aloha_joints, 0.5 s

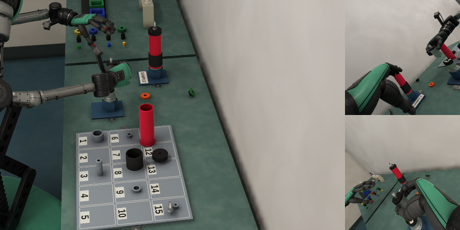R joints -42 21 39 112 111 -45 -4, 323 -388 168, 47 79 -39, 86 -51 -1, 29, tips 16 24 124, 23 68 125, 6 68 125, -10 43 56, -22 41 51. L joints 30 -8 -31 61 89 -52 -85, 477 -207 159, 10 -71 -70, -9 70 -71, 96, tips 15 12 123, 21 -106 124, 4 -106 125, -12 -107 122, -28 -104 102. Torso joints 343. Base. Camera -990 -1535 1184, 68 46 -58, 56 -83 0
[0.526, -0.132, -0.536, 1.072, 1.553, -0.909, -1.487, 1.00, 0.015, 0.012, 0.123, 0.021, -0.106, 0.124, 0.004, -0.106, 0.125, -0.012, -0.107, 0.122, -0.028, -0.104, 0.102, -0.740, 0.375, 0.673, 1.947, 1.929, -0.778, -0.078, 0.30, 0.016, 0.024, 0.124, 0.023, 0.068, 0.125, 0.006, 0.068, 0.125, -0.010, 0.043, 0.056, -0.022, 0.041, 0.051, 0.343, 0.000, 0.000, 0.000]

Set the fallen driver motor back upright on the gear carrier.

[0.526, -0.131, -0.536, 1.073, 1.553, -0.909, -1.486, 1.00, 0.015, 0.012, 0.123, 0.021, -0.106, 0.124, 0.004, -0.106, 0.125, -0.012, -0.107, 0.122, -0.028, -0.104, 0.102, -0.654, 0.256, 0.654, 1.828, 2.074, -0.910, -0.231, 0.15, 0.019, 0.058, 0.111, 0.022, 0.050, 0.119, 0.006, 0.052, 0.118, -0.010, 0.043, 0.056, -0.021, 0.041, 0.051, 0.343, 0.000, 0.000, 0.000]
